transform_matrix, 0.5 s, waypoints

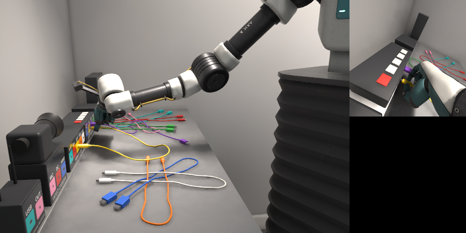R 408 -676 815, 22 -21 -95, -49 -87 8, 0, tips 19 36 106, 19 56 108, 7 45 62, -11 44 55, -22 42 50. Base. Camera 764 272 1132, -58 -77 -26, -80 60 0
matrix: 0.841 -0.495 0.219 0.408 -0.454 -0.865 -0.214 -0.676 0.295 0.080 -0.952 0.815; gripper: 0.000; thumb: 0.019 0.036 0.106; index: 0.019 0.056 0.108; middle: 0.007 0.045 0.062; ring: -0.011 0.044 0.055; little: -0.022 0.042 0.050
base: 0.000 0.000 0.000

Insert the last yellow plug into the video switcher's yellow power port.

matrix: 0.841 -0.495 0.221 0.412 -0.453 -0.865 -0.214 -0.678 0.297 0.080 -0.951 0.815; thumb: 0.022 0.063 0.085; index: 0.026 0.030 0.086; little: -0.022 0.042 0.051
